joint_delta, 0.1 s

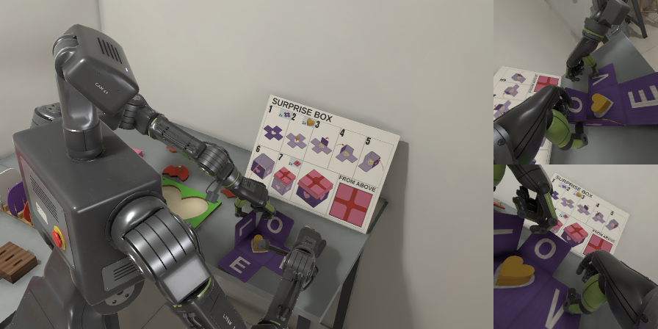R joints 17 28 -33 92 41 -27 4, 543 -101 16, 32 38 -87, 83 34 45, 19, tips 19 22 106, 17 67 108, 7 43 74, -10 40 66, -21 39 60. L joints 68 34 -92 106 36 -49 36, 482 25 68, 18 4 -98, -64 76 -8, 20, tips 19 -23 106, 16 -73 108, 6 -43 75, -10 -40 66, -21 -39 59. Torso joints 454. Base. Camera -274 -783 1040, 54 61 -58, 77 -63 5

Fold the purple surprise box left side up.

R490496500496496513498505t502495501i500500500m500500500r500500499l500500499 L500456500466493492511500t500500501i500500500m500500500r500500500l499500500 T498 B500500500
